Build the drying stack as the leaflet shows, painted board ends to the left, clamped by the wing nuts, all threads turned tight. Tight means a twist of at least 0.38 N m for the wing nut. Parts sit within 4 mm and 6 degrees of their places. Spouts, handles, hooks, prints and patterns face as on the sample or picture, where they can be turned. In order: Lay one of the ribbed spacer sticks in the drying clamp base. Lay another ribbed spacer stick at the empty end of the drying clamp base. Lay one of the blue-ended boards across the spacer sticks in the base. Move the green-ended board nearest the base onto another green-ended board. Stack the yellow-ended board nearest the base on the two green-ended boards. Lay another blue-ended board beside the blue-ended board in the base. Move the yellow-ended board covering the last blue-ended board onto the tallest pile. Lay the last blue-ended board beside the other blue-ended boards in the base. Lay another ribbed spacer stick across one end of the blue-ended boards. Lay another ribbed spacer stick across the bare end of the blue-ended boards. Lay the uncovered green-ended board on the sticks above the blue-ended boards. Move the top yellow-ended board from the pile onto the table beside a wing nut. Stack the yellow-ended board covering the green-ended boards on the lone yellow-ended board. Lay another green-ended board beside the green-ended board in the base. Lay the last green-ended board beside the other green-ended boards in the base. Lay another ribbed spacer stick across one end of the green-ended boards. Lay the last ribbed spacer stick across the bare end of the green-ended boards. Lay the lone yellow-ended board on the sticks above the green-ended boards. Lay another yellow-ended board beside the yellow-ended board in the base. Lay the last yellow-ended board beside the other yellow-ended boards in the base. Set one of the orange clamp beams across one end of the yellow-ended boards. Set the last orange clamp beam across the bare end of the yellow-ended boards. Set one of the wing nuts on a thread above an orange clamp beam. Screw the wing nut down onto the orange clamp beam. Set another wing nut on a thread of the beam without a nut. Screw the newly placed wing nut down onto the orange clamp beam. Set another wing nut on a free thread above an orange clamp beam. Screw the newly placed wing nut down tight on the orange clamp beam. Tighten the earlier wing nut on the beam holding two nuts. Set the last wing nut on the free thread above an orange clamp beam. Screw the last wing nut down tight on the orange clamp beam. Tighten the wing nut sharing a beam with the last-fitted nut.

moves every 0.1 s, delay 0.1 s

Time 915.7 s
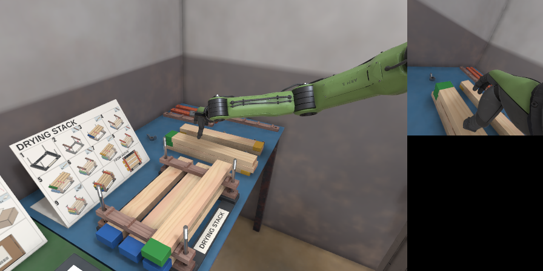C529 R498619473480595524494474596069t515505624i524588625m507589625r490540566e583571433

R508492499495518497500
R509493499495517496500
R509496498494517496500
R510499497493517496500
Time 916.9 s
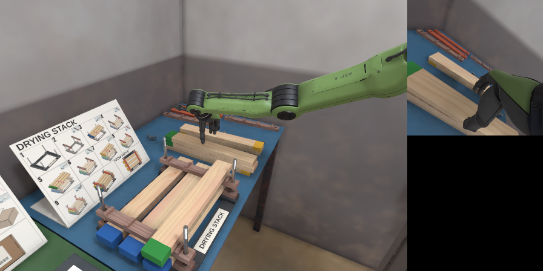C529 R507625468504600504548495587069t515505624i524588625m507589625r490540566e563568420

hold
hold
R500509500500500501500
R501519501499501502500
R501521501498501501500
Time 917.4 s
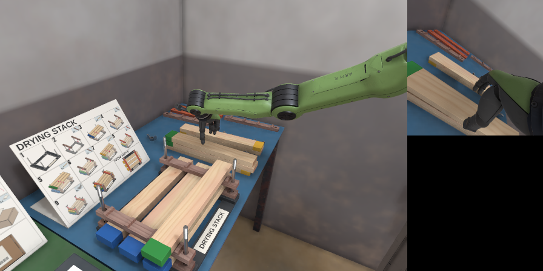C529 R507626468503600504548495588069t515505624i524588625m507589625r490540566e564568420

R500516500498500501500
R500514500499499501500
R500513500499499502500
R501508500
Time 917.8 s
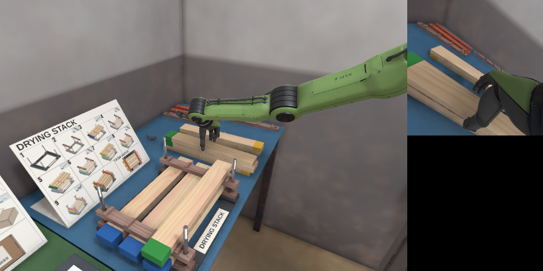C529 R508634468501600501548499588069t515505624i524588625m507589625r490540566e562568418

R500503500
hold
hold
R500499499
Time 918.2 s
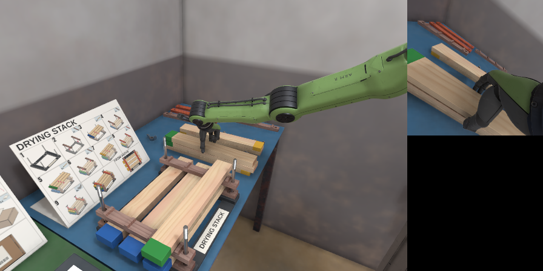C529 R508637468500600500548500588069t515505624i524588625m507589625r490540566e562568417

hold
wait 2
Rt500505500i500495500m500495500
hold
Rt500505500i500495500m500495500
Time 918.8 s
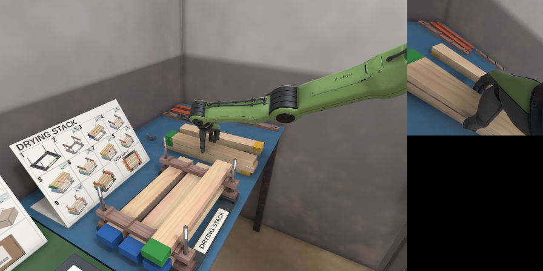C529 R508636468500600500548500588067t515506624i524587625m507588625r490540566e562568417

Rt500504500i500495500m500495500
Rt500504500i500495500m500495500
Rt500504500i500495500m500495500
Rt500504500i499498500m500498500
